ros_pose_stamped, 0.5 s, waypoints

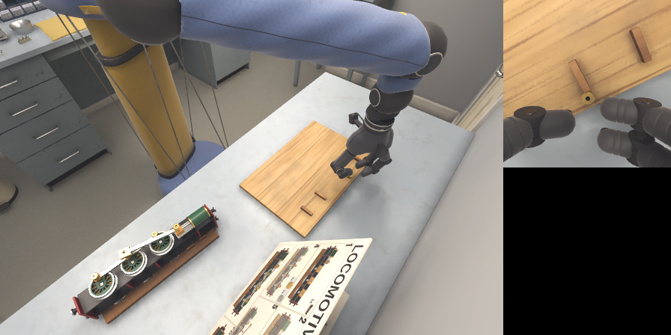R 900 -307 50, 1 1 -100, 78 63 1, 20, tips 0 -22 159, 15 20 160, -15 20 160. Camera 818 -809 633, -27 55 -79, 92 39 -3
pose: {position: {x: 0.9003, y: -0.3069, z: 0.0504}, orientation: {x: 0.431, y: 0.903, z: 0.005, w: 0.003}}
gripper: {position: 0.0196}
thumb: {thumb_x: 0.0000, thumb_y: -0.0219, thumb_z: 0.1587}
index: {index_x: 0.0152, index_y: 0.0202, index_z: 0.1598}
middle: {middle_x: -0.0152, middle_y: 0.0202, middle_z: 0.1597}

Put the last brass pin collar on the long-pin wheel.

pose: {position: {x: 0.8993, y: -0.3055, z: 0.0164}, orientation: {x: 0.431, y: 0.903, z: 0.005, w: 0.003}}
gripper: {position: 0.0193}
thumb: {thumb_x: 0.0000, thumb_y: -0.0216, thumb_z: 0.1589}
index: {index_x: 0.0152, index_y: 0.0202, index_z: 0.1597}
middle: {middle_x: -0.0152, middle_y: 0.0202, middle_z: 0.1596}
